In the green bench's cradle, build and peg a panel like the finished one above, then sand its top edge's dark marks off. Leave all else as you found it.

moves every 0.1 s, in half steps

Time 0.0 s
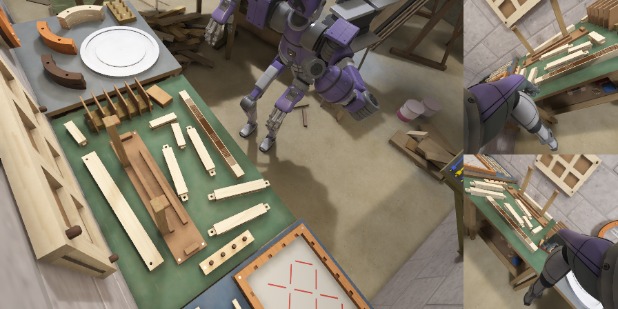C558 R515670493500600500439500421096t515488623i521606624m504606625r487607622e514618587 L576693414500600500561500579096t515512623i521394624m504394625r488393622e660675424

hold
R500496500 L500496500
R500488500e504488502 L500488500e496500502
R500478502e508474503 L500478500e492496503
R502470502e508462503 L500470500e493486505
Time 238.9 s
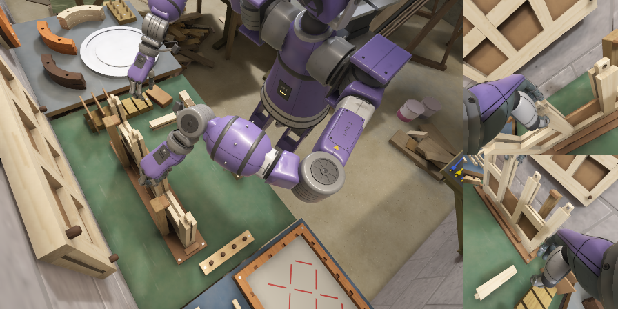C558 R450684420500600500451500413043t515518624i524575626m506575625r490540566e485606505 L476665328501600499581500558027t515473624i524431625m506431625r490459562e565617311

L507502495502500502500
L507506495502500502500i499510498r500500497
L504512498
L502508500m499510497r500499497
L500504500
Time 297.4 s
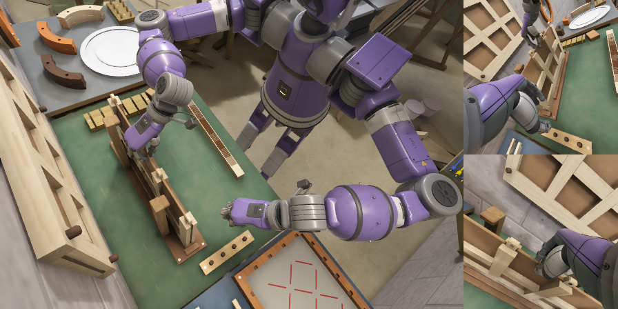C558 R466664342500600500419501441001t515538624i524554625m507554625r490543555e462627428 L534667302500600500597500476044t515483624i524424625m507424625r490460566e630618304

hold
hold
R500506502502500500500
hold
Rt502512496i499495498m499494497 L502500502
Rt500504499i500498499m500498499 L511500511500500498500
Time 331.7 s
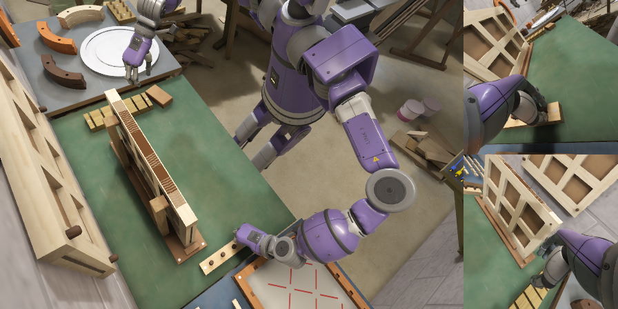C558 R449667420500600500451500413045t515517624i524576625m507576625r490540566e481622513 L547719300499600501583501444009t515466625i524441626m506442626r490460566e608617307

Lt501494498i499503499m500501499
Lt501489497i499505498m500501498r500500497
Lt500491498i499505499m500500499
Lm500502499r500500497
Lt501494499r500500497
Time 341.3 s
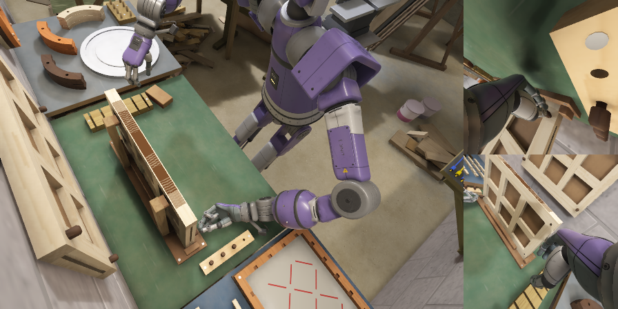C558 R449667420500600500452500413045t515517624i524576625m507576625r490540566e480623513 L511717306419500441546438436000t516457624i524447626m506449625r490459561e601638310

L483498488500502500500
L479498486e484498497
L481496486
L478492482t502480492i498509496m499508497
L478494482t504465480i495517491m498515491r500500499
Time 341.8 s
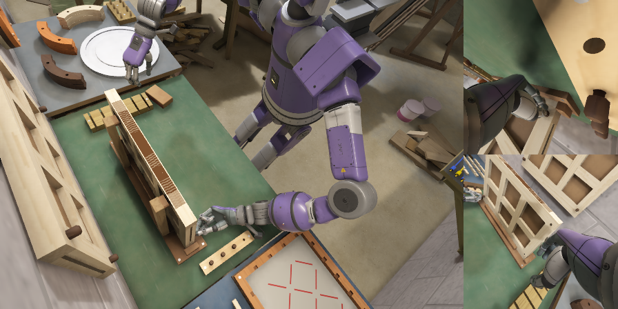C558 R449667420500600500452500413045t515517624i524576625m507576625r490540566e481623513 L508717304418501442545438435000t515456624i524449625m505452623r490459560e599638310

Lt506458472i494521489m498519488r500499498
L483494490t505463477i494517491m499516490r500499497
Lt504471483i494513494m499510494
Lt503476487i495512494m499507495
Lt502481490i496509495m500505497
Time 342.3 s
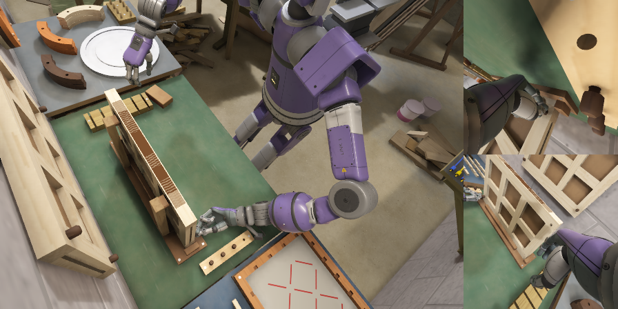C558 R449667420500600500452500413045t515517624i524576625m507576625r490540566e481623513 L508717303419501442545438436000t516452622i524448625m506456622r490458557e599638310

Lt502486494i497508497m500502499r500501501
Lt501491496i499506497m500500501r500501502
L484496499t501497499i499504499m501498502r500501503
L499500508t500499500i499503499m501497502r500501503
L516502520502500500500
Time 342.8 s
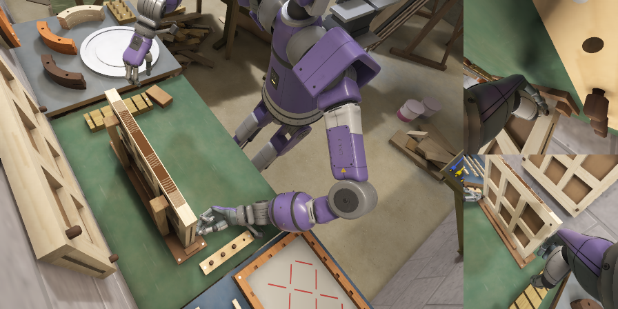C558 R449667420500600500451500413045t515517624i524576625m507576625r490540566e481622513 L508717304418501442545439435000t516453623i524447626m506455623r490459561e599638310

L533502529508494499500t499503500i499500499m501493501r500500502
L543496530514486497500t499512501i501492500m501485502r500500504
L534490525522480496500t499519502i501488500m501480503r500501505
L517488514527478494500t498519502
L507488507527476494500i499494500m500491501
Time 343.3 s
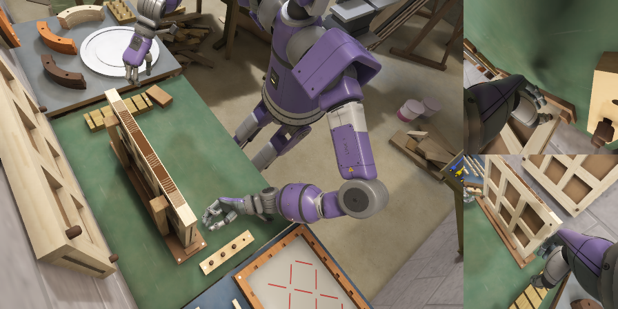C558 R449667420500600500451500413045t515517624i524576625m507576625r490540566e481623513 L516716310429515432554449433020t515470624i525435626m507435626r490460566e604635309

L506486503527474494500
L504484502527474492500i499499500
L502486502527474492500
L500488500529474493500
L500488498527476492500
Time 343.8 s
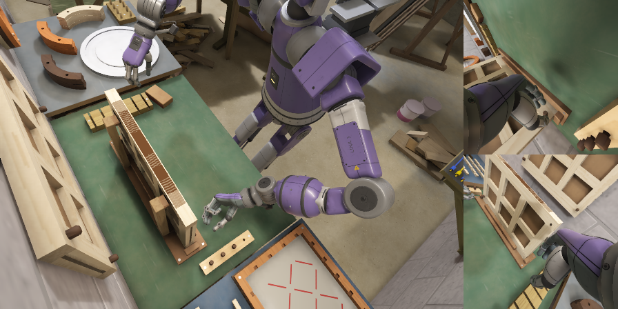C558 R449667420500600500451500413045t515517624i524576625m507576625r490540566e481623513 L518713310448538423567461436023t515472624i524434626m507434625r490460566e605631308

L500488496527476490500
L500488496529476491500
L500490496529476489500
L499492494527476488500
L501492492529478489500
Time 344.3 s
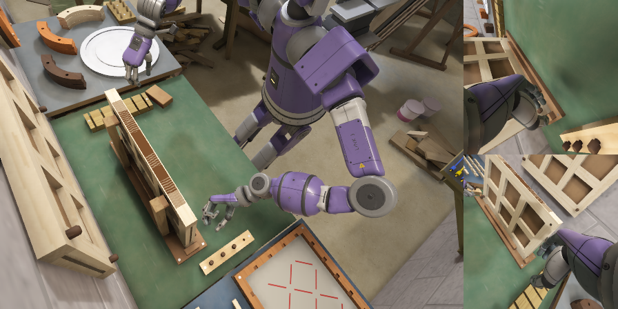C558 R449667420500600500451500413045t515517624i524576625m507576625r490540566e481623513 L519711309470561427577470443023t515472624i524434626m507434625r490460566e604626307

L503492490529480489500
L507492489531480489500
L509494487531480491500
L514492483533480491500
L518492482533480493500
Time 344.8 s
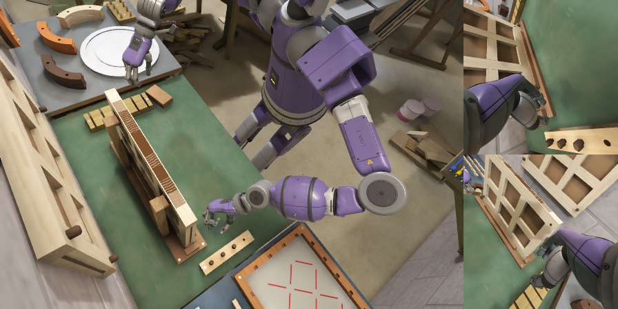C558 R449667420500600500452500413045t515517624i524576625m507576625r490540566e481623513 L522710306489582445584478451023t515472624i524434626m507434625r490460566e605621306

L522490478532478497500
L524490476532478499500
L527490474532480499500
L529490475532480499500
L531490473532478501500
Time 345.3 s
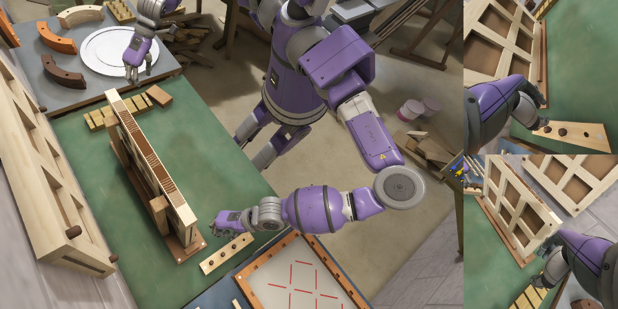C558 R449667420500600500452500413045t515517624i524576625m507576625r490540566e481623513 L529707300498595470592491463023t515472624i524434626m507434625r490460566e610615307

L533492473532476501500
L533498473532478503500
L530504475530478503500
L524514478528480501500
L518522484524484500500
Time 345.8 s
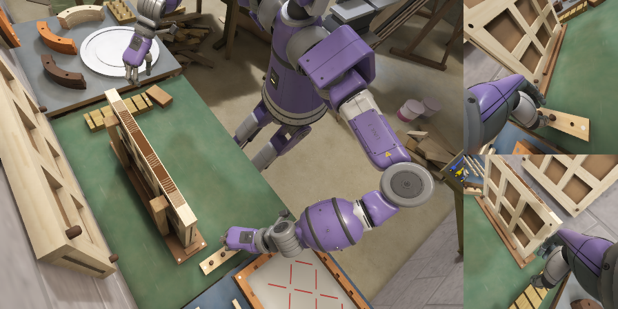C558 R449667420500600500451500413045t515517624i524576625m507576625r490540566e481623513 L537709294500600496598500481023t515472624i524434626m507434625r490460566e613612308

L509516493
L502506498504496500500
hold
hold
L502518502
